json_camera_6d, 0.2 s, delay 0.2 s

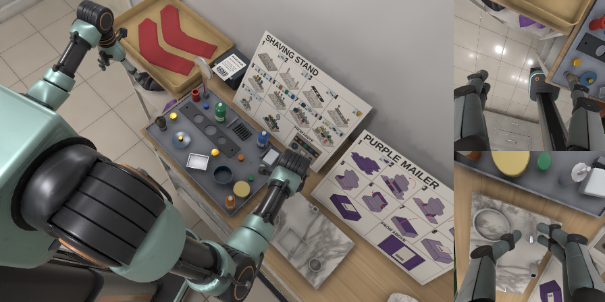R 168 135 997, 0 42 91, 41 -83 38, 25, tips 0 -22 146, 12 20 146, -12 20 147. L -352 -263 1049, 0 42 91, 88 43 -20, 126, tips 0 75 145, 12 -74 147, -12 -74 147. Base. Camera 1032, 0 -41 -91
{"right": {"position": [0.168, 0.135, 0.997], "rotation": [-0.914, -0.366, 0.174, 0.405, -0.830, 0.383], "gripper": 0.025, "thumb": [0.000, -0.022, 0.146], "index": [0.012, 0.020, 0.146], "middle": [-0.012, 0.020, 0.147]}, "left": {"position": [-0.352, -0.263, 1.049], "rotation": [0.469, -0.804, 0.366, 0.883, 0.425, -0.198], "gripper": 0.126, "thumb": [0.000, 0.075, 0.145], "index": [0.012, -0.074, 0.147], "middle": [-0.012, -0.074, 0.147]}, "base": [0.000, 0.000, 0.000]}

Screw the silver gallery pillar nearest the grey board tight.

{"right": {"position": [0.170, 0.135, 0.996], "rotation": [-0.868, 0.453, -0.203, -0.496, -0.787, 0.366], "gripper": 0.025, "thumb": [0.000, -0.022, 0.145], "index": [0.012, 0.020, 0.146], "middle": [-0.012, 0.020, 0.147]}, "left": {"position": [-0.352, -0.263, 1.049], "rotation": [0.469, -0.804, 0.366, 0.883, 0.425, -0.198], "gripper": 0.126, "thumb": [0.000, 0.075, 0.145], "index": [0.012, -0.074, 0.147], "middle": [-0.012, -0.074, 0.147]}, "base": [0.000, 0.000, 0.000]}
